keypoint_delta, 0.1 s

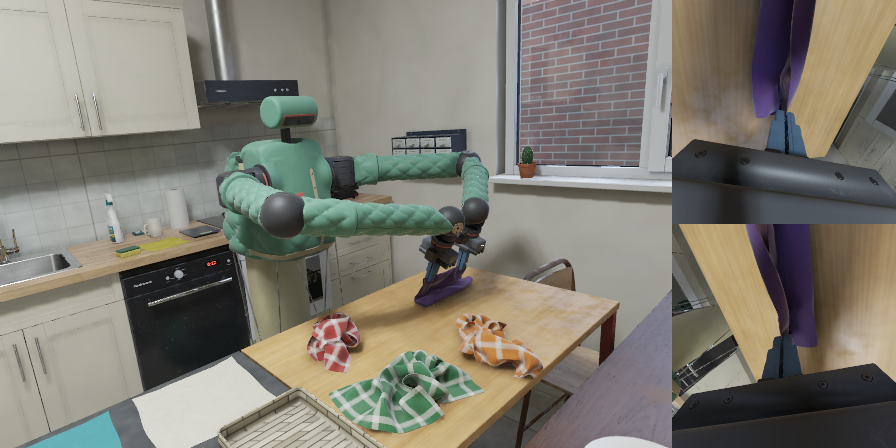R 258 494 1277, -24 92 30, 58 38 -72, 2. L 390 508 1395, -17 96 22, -60 -28 75, 2. Base. Camera 707, -2 23 97, 100 8 0

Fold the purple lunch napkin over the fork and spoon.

R504505493501499501496496508 L507504491496496505490495512
